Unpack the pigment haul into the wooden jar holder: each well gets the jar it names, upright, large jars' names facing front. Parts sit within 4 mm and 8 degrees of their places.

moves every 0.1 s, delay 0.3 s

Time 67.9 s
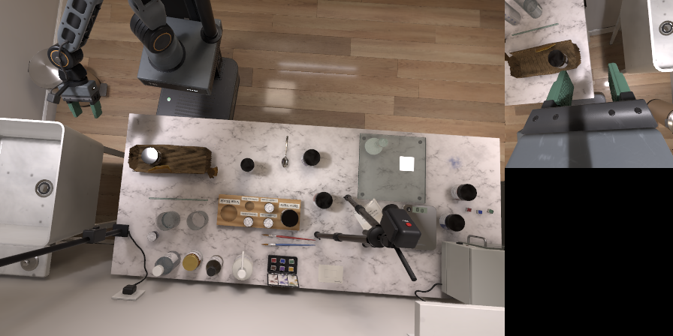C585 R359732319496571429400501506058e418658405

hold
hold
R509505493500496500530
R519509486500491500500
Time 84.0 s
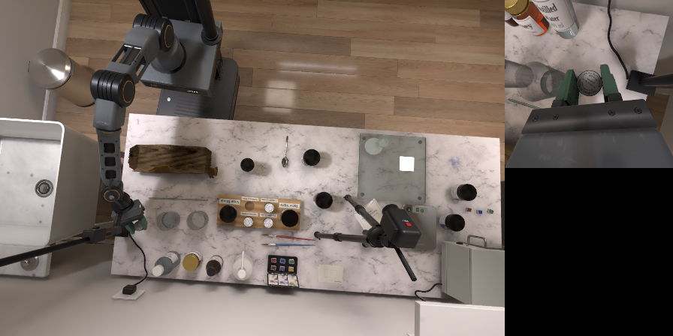C585 R391769221521565427404500472037e395700331

R535487534501504500500
R545493527501498500500
R551497519501493500500
R553498515501490500500
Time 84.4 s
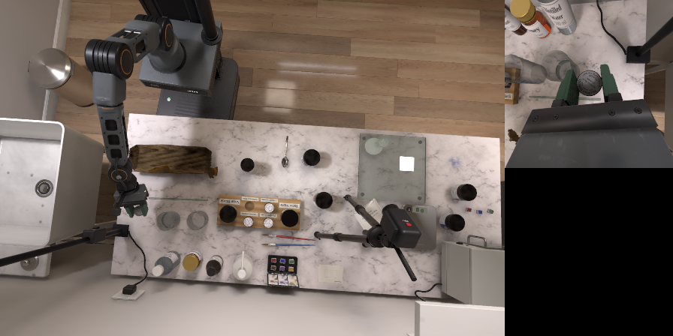C585 R397759237507565425400500491037e401682344

R554499512500490500500
R555498510499491499500
R555498510500492499500
R553497509500494499500
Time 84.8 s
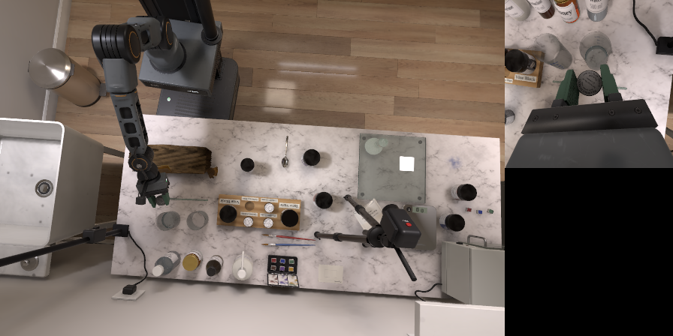C585 R418757245514566427402500481037e409676351

R553497510
R553498510500501500500
R552499508500504500500
R552500505500506500500
